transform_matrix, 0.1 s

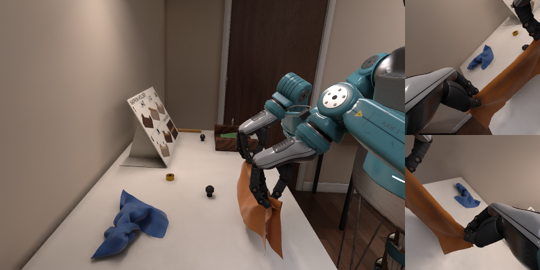R 471 -76 164, 0 0 -100, 100 7 0, 0, tips 16 38 124, 23 49 125, 4 48 125. L 471 134 164, 0 0 -100, -100 7 0, 0, tips 15 -38 125, 25 -49 125, 4 -50 126. Base. Camera 615 589 436, -1 -95 -30, -100 0 4
right matrix: -0.069 0.998 -0.001 0.471 0.998 0.069 0.003 -0.076 0.003 -0.001 -1.000 0.164; gripper: 0.000; thumb: 0.016 0.038 0.124; index: 0.023 0.049 0.125; middle: 0.004 0.048 0.125
left matrix: -0.071 -0.997 -0.002 0.471 -0.997 0.071 -0.002 0.134 0.002 0.002 -1.000 0.164; gripper: 0.000; thumb: 0.015 -0.038 0.125; index: 0.025 -0.049 0.125; middle: 0.004 -0.050 0.126
base: 0.000 0.000 0.000

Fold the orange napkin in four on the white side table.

right matrix: -0.067 0.998 -0.003 0.442 0.998 0.067 -0.003 -0.079 -0.003 -0.003 -1.000 0.161; thumb: 0.017 0.055 0.118; index: 0.020 0.038 0.120; middle: 0.005 0.042 0.122
left matrix: -0.080 -0.997 -0.002 0.444 -0.997 0.080 -0.002 0.136 0.002 0.002 -1.000 0.162; thumb: 0.017 -0.057 0.118; index: 0.020 -0.036 0.119; middle: 0.004 -0.043 0.122
